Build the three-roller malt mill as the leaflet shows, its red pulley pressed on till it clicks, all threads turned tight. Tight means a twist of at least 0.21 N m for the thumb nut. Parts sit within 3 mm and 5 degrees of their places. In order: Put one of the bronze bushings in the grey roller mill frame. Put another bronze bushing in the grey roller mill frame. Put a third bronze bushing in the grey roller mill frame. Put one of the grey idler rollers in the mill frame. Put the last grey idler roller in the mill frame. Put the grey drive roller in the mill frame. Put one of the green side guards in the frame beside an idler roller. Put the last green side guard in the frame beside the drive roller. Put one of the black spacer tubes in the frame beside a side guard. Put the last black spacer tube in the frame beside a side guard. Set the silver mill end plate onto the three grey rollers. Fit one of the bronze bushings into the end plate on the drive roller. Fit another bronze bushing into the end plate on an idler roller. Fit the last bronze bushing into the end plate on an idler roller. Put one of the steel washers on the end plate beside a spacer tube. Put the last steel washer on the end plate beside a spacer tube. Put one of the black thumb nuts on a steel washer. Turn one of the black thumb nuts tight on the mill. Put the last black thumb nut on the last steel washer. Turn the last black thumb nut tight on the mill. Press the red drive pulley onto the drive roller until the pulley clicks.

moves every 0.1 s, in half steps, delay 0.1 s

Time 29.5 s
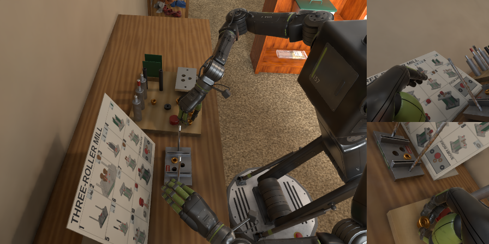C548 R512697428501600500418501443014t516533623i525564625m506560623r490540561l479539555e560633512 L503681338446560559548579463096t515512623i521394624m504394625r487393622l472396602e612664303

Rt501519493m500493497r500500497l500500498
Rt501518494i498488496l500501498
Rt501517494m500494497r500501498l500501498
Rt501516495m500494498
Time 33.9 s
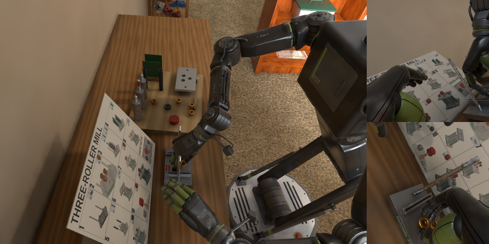C548 R506698379493599513413500451015t514532624i523564625m506560624r490543556l478542551e544635460 L503681337446560559548579463096t515512623i521394624m504394625r487393622l472396602e612664302

R503502502
R502502504
hold
Rt505518494
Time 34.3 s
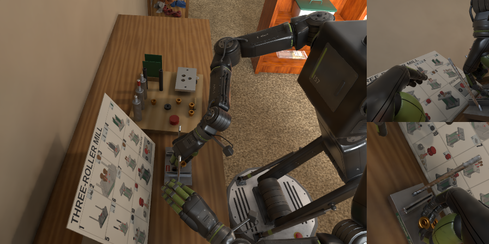C548 R506699379493599513413500451015t514532624i523564625m506560624r490543556l478542551e544635460 L503681337446560559548579463096t515512623i521394624m504394625r487393622l472396602e612664302

hold
hold
R502500501
hold
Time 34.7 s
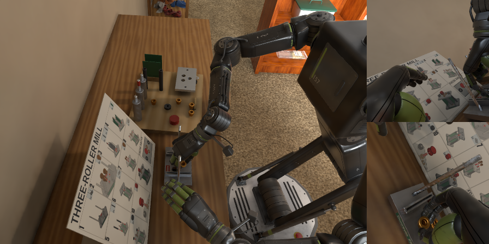C548 R506699379493599513413500451015t516532624i523564625m506560624r490543556l478542551e544635460 L503681337446560559548579463096t515512623i521394624m504394625r487393622l472396602e612664302

R502502501
R502502501t502514495i499490497m500497499
Rt501505499i500497499m500499500
Rt500499500i500501500m500501500
Rt500497500i500504500m500503500
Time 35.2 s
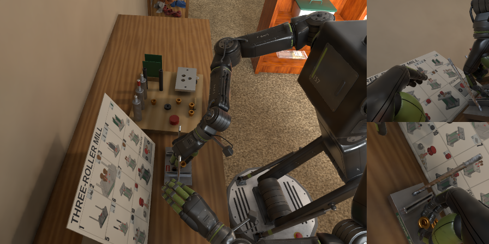C548 R506699379492599513413500451016t516531624i524564625m506560624r490543556l478542551e544636459 L503681337446560559548579463096t515512623i521394624m504394625r487393622l472396602e612664302

Rt500497500m500504500
hold
Ri500504501
Ri500504501
